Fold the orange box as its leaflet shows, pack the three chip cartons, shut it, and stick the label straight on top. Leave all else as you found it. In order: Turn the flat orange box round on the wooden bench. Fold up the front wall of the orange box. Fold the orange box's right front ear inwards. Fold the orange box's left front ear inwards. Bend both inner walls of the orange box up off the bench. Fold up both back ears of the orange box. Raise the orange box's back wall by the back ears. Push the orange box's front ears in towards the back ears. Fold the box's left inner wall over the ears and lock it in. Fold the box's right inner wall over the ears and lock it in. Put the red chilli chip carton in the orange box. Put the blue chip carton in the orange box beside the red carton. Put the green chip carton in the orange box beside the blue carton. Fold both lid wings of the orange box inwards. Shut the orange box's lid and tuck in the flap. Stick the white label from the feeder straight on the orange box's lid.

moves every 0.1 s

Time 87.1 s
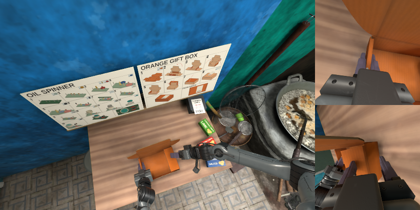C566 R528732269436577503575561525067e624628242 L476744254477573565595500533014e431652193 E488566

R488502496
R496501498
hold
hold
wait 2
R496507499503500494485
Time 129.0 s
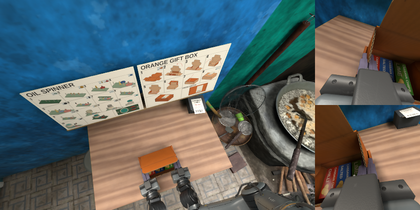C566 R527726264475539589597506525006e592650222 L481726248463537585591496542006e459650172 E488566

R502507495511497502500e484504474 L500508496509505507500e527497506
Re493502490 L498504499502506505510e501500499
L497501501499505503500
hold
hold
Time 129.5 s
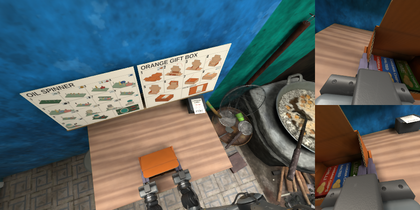C566 R527728263472529591596505528006e588651215 L481727247468527591594500533006e463649172 E488566

L500501502
hold
L500500500
L504495486499501501500e499496486
L509489468499503502509e498491468
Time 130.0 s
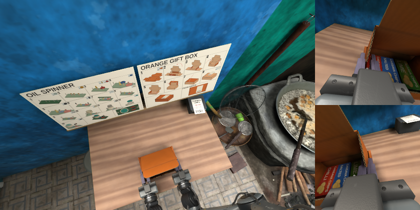C566 R527728263472530591596505528006e588651215 L481727245468528591594501533016e463649170 E488566

L505486469497509504500e473492464
L496485484493516506500
L489485494490521506511
L488484496489525507500
L488482496488529508511
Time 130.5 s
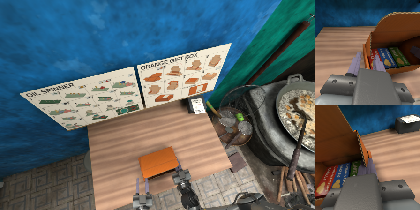C566 R527728263472530591596505528006e588651215 L480719236494539592599513501036e431644157 E488566

L486480496486531509500
L484480494485532509510
L485480496486533508500
L487480499486533508509
L488477508487528507500
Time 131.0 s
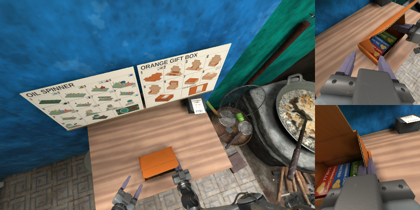C566 R527728263472529591596505528006e588651215 L472707233535564568578520440067e387622169 E488566

L490473519489521505508
L494472529492515503500
L498473536493511502505
L506476538492510503500e492495536
L516480537491511504500e502509544
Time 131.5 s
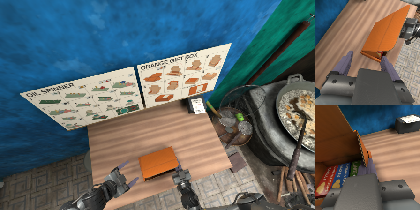C566 R527728263472529591596505528006e588651215 L471693248547577543556513418080e374610186 E488566

L527489532491511505500e514523552
L536499525490511507500
L542504520490511508500
L543504518490511508500
L530503512492508506500
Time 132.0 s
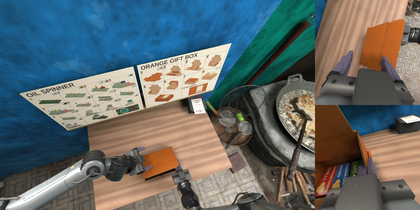C566 R527728263472529591596505528006e588651215 L490691262543588519536503407080e390626218 E488566

L512501505
R499500499500500500500
hold
R500501500
L507505494500501500500
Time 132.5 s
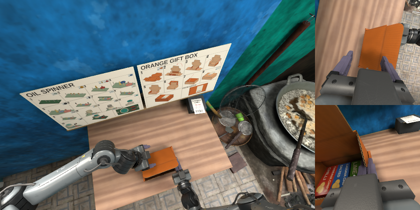C566 R527728263472529591596504528006e588651215 L493692263541590515533500406080e395627223 E488566

L516513487500502500497
L519519484500503500500
L516522485
L510524486500501500482
L506528487499501500465
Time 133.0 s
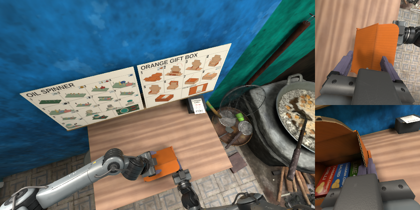C566 R528728263472529591596504528006e588651215 L501701255542590512529499404072e400633220 E488566

L503527493499500500500
L500523501499499499476
L500518503502499500500
L499512504508499503488
L498508505514499505500
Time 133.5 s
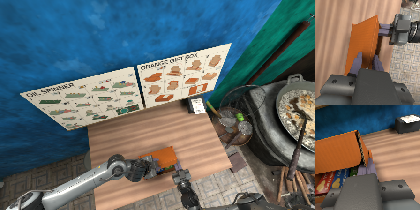C566 R528728263472530591596504528006e588651215 L502710254542590515529502404026e401635217 E488566

L498507503516500505500e494499491
L498506505517500505500e496498496
L497505507517500505500
L497504505512500504500
L498503502
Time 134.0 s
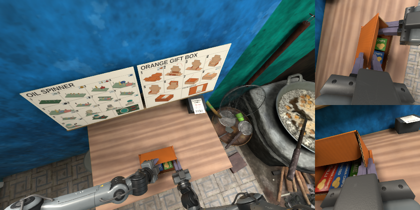C566 R527728263472529591596504528006e588651215 L501712256534585540527532409024e400635214 E488566

L498502502501499501500
hold
R499499499500500500510
hold
hold
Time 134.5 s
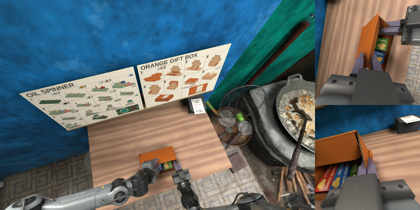C566 R527728263473530591596504528006e588651215 L501712256533585541528533410024e400635214 E488566

hold
R500500500501499500504
R504497490501498498500e507498492
R509492476502497495507e516495481
R517489466500497495500e523491475
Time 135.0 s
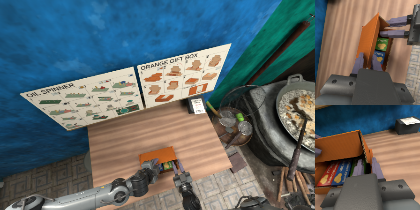C566 R529726257471529591595500531026e591650211 L501711256533585541528533410024e400635214 E488566

R523487464498499498500e530486473
R528486467496501499500e534482472 L499502501
R531486469494502499500e536478472
R523490480495501500500e526482480 L501505498505500501500
R509496493 L502510494511500503500e513509497
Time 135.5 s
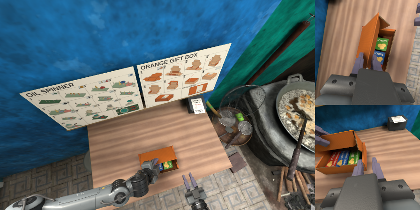C566 R543719241472538588595500530026e608640197 L501712256533584543528536411024e400635214 E488566

L503513491516500505500e522517488
L503516489520500506500e531524476
L503519488523500507504e538526472
L502520488523499508500e541523476
L502518491521499507515
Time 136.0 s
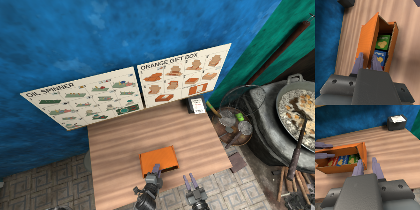C566 R543719241472538588595500530026e609640197 L503721250524565572521569430025e418647204 E488566

L501514493
L501511494498500499525
L500508498485500495500
L500505500476500493500
L500503499474500492500e466483516
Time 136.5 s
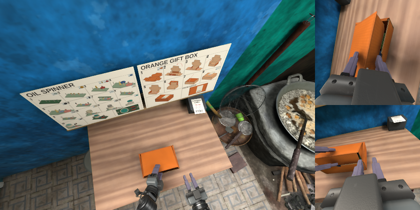C566 R543719241472538588595501530026e609640197 L504726248526571565524560424049e416646203 E488566

L501502497475500492500e469483518
L500501498482500495500
L499500500492501498500
hold
L500501499499500500500
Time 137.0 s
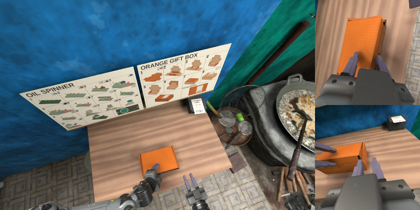C566 R543719241472538588595501530026e609640197 L504726247532583545527538411050e407641208 E488566

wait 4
R500500499
hold
hold
L501503500491502497500
L502504501482503494500
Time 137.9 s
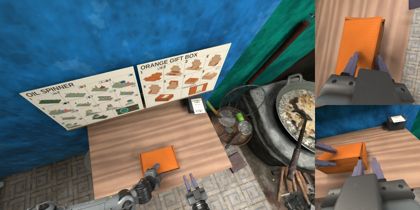C566 R543719240472538588595501530026e609640197 L504727247535586537527528408049e406641208 E488566

L500505503479503494500
R500500500 L500507502479503495483
L500509501481502495500
L500510501483500496467
R503500513502498492500e505498502 L493501507490499501500e505498516
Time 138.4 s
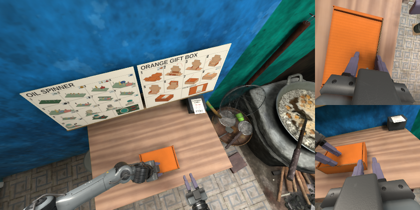C566 R543719241472538588595499531026e608640197 L504730248543590506525494403039e408641213 E488566

R507500533504494481500e512494506 L482484515499499508460
R509499546505491474500e516492509 L470476524506499515469
R510499548505490473500e515494515 L461479529510499522500
R510499547505490473500 L456482529511498526500
R510499548505490472500 L456482529512498527500
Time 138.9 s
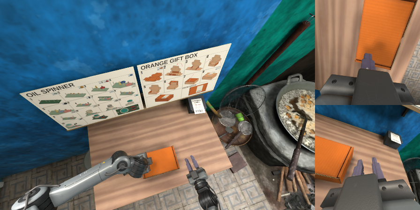C566 R548719266477542588576452543026e615638204 L484720261508598520526517405000e405636220 E488566

R510499548505490472500 L468486523509499520500
R510499547506490472500 L487494510504499509500
R510499547506490473500
R510499547505490473500 L500500500
R511498548505490472500
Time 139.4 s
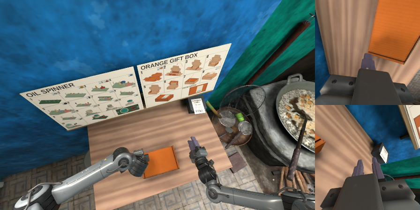C566 R554718293482543589531417547026e618637219 L478717266495596526524526407000e407637222 E488566

R511499547505490472500e501498530
R515500545504492476500
R520501544504493481500
R526502541502495488500
R531503538501498495500
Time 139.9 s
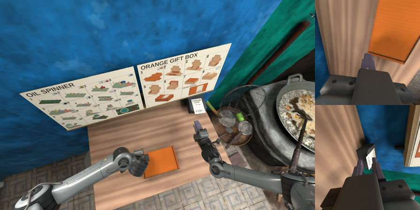C566 R565718317486542589494409542026e620635233 L478717265495596526524526407000e407637222 E488566

R534504536500500499500
R535504535
R526503525
R512501510
R501501500
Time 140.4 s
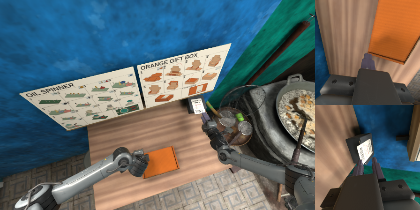C566 R578720330486543589494410542026e622631238 L478717265495597526524526407000e407637222 E488566

hold
hold
R500500500
R500504501
R500518505
R499529510
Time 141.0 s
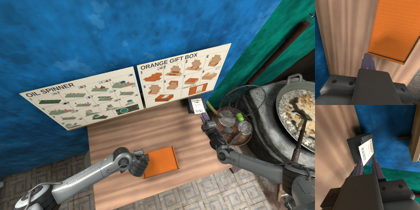C566 R578724331486543589493410542026e619633239 L479717265495597526524526407000e407637222 E488566

R497523514
R498512517
R499505520500500500500
R498502518500500500491
R497498511
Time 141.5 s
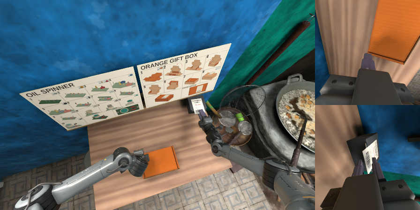C566 R576731340486542590494409542026e609639243 L478717265495597526524526407000e407637222 E488566

R499496504
hold
hold
R500500500500500500482
hold
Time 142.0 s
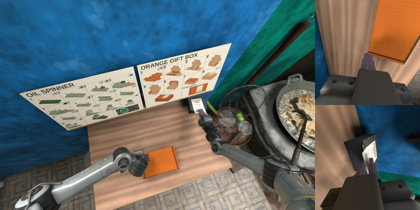C566 R576730341486542590494409542004e609638244 L478717265495597526524526407000e407637222 E488566

hold
hold
hold
R501495498e510492503
R501485497
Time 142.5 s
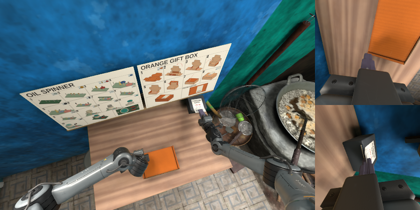C566 R576728342486542590494409541000e611637244 L478717266495596526524526407000e407637222 E488566

R500475487
R498471474
R494472465500499500500
R490477459
R484487455500499500500
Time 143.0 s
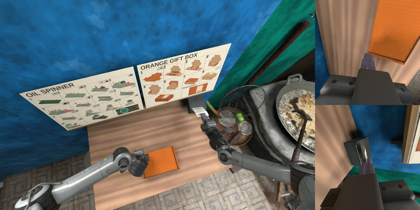C566 R574714327486543589493410542000e626628238 L479717265495597526524526407000e407637222 E488566

R478495454500498501500
R475499454501498501500
R475500454501498500500
R475500454500498500500
R476500455500498500500e492509484
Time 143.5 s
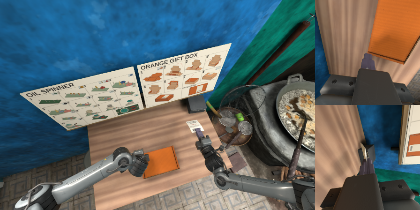C566 R561712301482543589492410542000e625631228 L478717265495597526524526407000e407637222 E488566

R476500455501498500500e490510484
R476499455501498500500
R476500454500498500500
R476500454500498500500
R475500454e485510468
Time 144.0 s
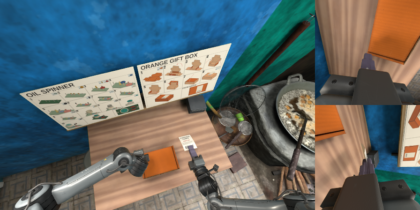C566 R548712275479543588490410542000e619637217 L479717265495597526524526407000e407637222 E488566

R474500456500498500500e483508461
R469501461e478508463
R463503469501499500500e471510467
R455505481e464513473
R451506491e459515483
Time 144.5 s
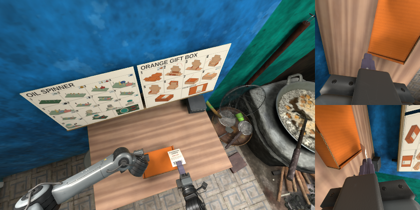C566 R528713256477542588489409541000e604642198 L478717265495597526524526407000e407637222 E488566

R449506497
R452506499
R471504498
R491501499
hold
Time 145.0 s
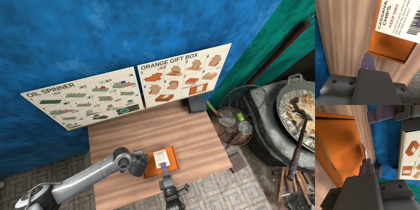C566 R509716255477542588489409541000e587648194 L478717265495597526524526407000e407637222 E488566

hold
hold
hold
R501509498 L513505503
R501517496 L526510505
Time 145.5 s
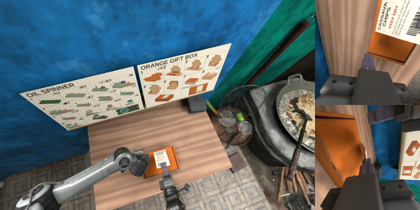C566 R509717255477542588489409541000e587648194 L481718266495597526524526407000e409637223 E488566

R503518495 L532511506
R502516493 L530510506
R501515493 L530510507
R502514494499500500500 L530510506
R502513495 L531510506
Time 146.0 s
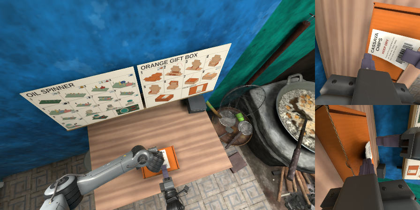C566 R510726251477542588489409541000e581648193 L498724269495597526524526406000e424641229 E488566

R501512495 L528510506
R500508497 L517512503
L505514501
L500515499
R500500499500500500513 L500514499
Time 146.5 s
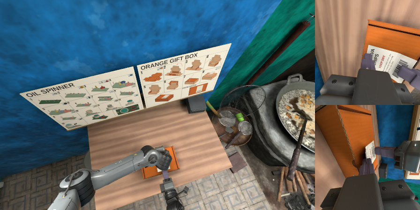C566 R511730250477543588489410541000e579648192 L506731271495597526524526407000e433642233 E488566

L500508500
hold
hold
hold
hold
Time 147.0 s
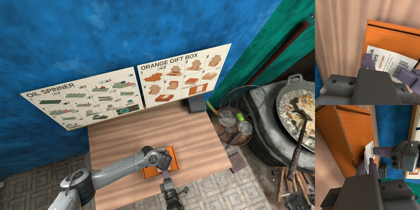C566 R511729250477542588490409540012e579648192 L506732271495597526524526406000e433642233 E488566

R506498485
R513493471499499500515 L500506499
R525487464e527486477 L500501497e499498504
R533481476500500500530e534483478 L501496492
R537479481e538481483 L504495483
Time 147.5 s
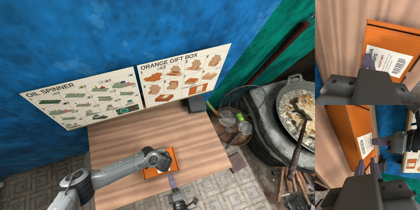C566 R522722238477543587489410541026e589643184 L506730269495596526524526407000e433641233 E488566

R539478483500500500540e538477483 L507497474
R540478484500500500527e537476486 L505503481
R537479485 L502507493
R522487493 L500508500
R506496498 L500508500
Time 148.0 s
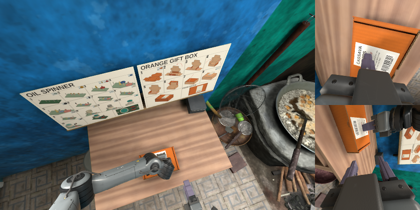C566 R539713231476543587489410542060e608632179 L508732262495596526524526407000e433643231 E488566

L500508500
R501501500 L500507499
L500501498
L501495494
L505494481
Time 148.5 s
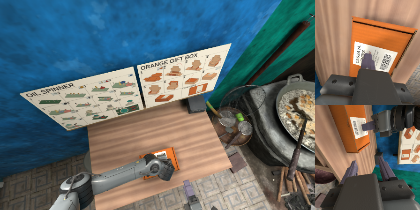C566 R539713231477543587490410541060e608632179 L508731260495597526524526407000e433643230 E488566

L507497473
L505503480
L502507493
L500509500
L500509500
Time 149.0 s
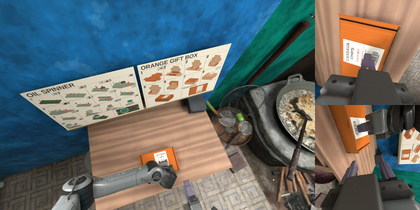C566 R539713231477543587490410541060e608632179 L510732253495596526524526407000e433644229 E488566

L500509499
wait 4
R502499499
hold
hold
R501500500
hold
L500506499
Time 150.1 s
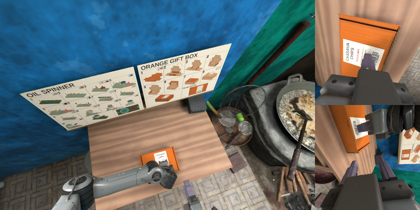C566 R539713231477543587490410541060e608632179 L510732253495596526524526407000e434644229 E488566

L500496499
L498484498500500500513
L488475495
L476472491500500500529
L468473487
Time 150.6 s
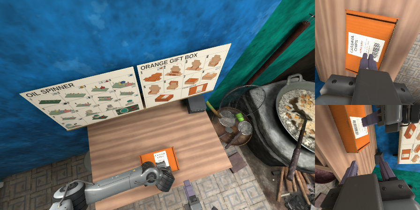C566 R539713231477543587489410541060e608632179 L505723251495597526524526407012e426645222 E488566

L466474486500500500533
L465475486
L465475486500500500520
L465475486
L467476487
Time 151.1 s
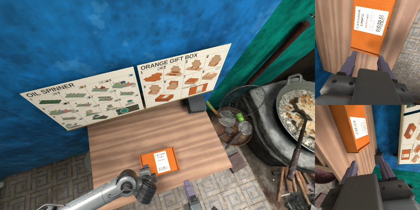C566 R539713231477543587489410541060e608632179 L486709243496597525524526406060e409643203 E488566

L480485492501500501500
L493495498
hold
L500501500
hold
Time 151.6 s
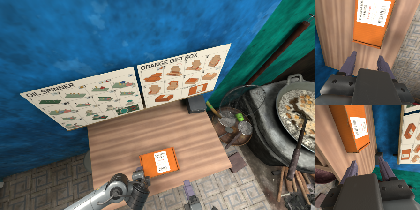C566 R539713231477543587489410541060e608632179 L481705241495596526524527407060e405641198 E488566

hold
hold
hold
hold
hold
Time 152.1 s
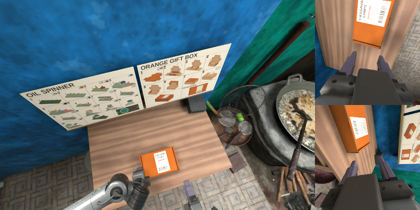C566 R539713231477543587489410541060e608632179 L481705241495596526524527407060e405641198 E488566

hold
hold
hold
hold
hold
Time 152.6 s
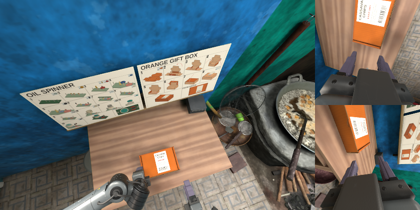C566 R539713231477543587489410541060e608632179 L481705241495596526524527407060e405641198 E488566

done
